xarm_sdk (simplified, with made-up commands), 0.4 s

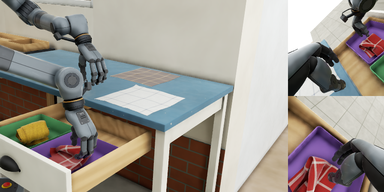R 549 -410 739, -28 27 -92, 66 -64 -39, 32, tips 17 23 123, 26 71 125, 6 71 125, -15 71 121. L 575 -153 888, -2 0 -100, -62 78 1, 50, tips 17 -14 124, 27 -80 124, 6 -80 125, -16 -80 121. Base. Camera 611 -1308 1213, 14 94 -32, 99 -14 4
right.set_servo_cartesian([549.3, -410.2, 738.8, -157.0, 0.3, 45.9])
right.set_gripper_position(281)
right.move_thumb(16.9, 22.8, 123.4)
right.move_index(25.7, 70.7, 124.9)
right.move_middle(5.6, 71.2, 124.6)
right.move_ring(-14.7, 71.0, 121.0)
left.set_servo_cartesian([574.7, -153.2, 888.3, 179.3, -0.6, -141.6])
left.set_gripper_position(439)
left.move_thumb(16.6, -13.7, 123.6)
left.move_index(26.6, -79.8, 124.4)
left.move_middle(5.6, -79.7, 124.5)
left.move_ring(-15.6, -80.4, 120.8)
base.move(0.0, 0.0, 0.0)

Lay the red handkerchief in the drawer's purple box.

right.set_servo_cartesian([539.3, -397.3, 817.9, -163.9, 1.0, 43.1])
right.set_gripper_position(437)
right.move_thumb(16.9, 13.8, 123.4)
right.move_index(26.5, 79.7, 124.9)
right.move_middle(5.6, 80.0, 124.6)
right.move_ring(-15.6, 80.2, 120.9)
left.set_servo_cartesian([574.8, -153.2, 888.4, 179.3, -0.6, -141.6])
left.set_gripper_position(440)
left.move_thumb(16.7, -13.5, 123.6)
left.move_index(26.7, -79.9, 124.4)
left.move_middle(5.6, -79.8, 124.5)
left.move_ring(-15.7, -80.5, 120.8)
base.move(-0.1, 0.0, 0.0)
